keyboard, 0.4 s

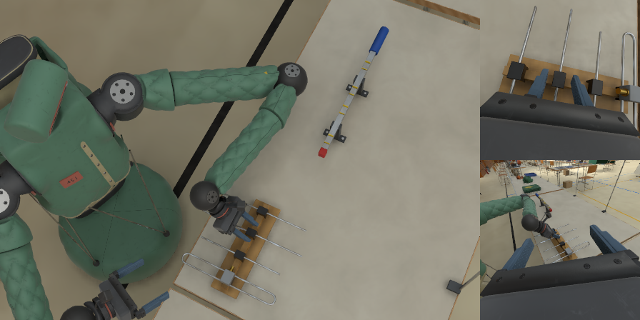R -344 1517 353, 77 28 57, 62 -17 -76, 110. L -108 1810 568, 60 74 -30, -45 0 -89, 45. Camera 1872, -7 91 41, 100 8 0

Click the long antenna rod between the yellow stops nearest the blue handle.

L> f2 x45
